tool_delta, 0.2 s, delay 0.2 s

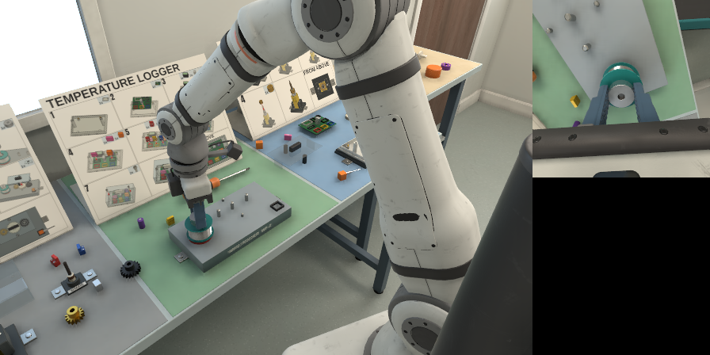R -148 559 607, 0 100 0, 38 0 -92, 31. Camera 644, -1 60 80, 100 1 0

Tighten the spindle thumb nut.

R499499500500500599470
